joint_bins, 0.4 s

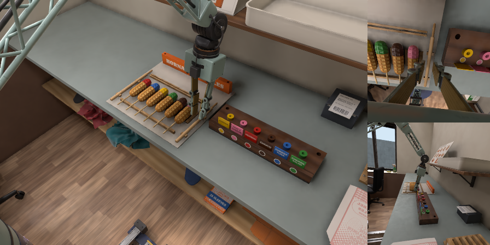R joints 5 55 87 -2 51 -4, 841 -82 847, -21 0 -98, 0 -100 0, 28. Torso joints 154. Camera 252 -576 1622, 48 47 -74, 65 -76 -7

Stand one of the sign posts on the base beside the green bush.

128 132 128 128 124 128 41 128
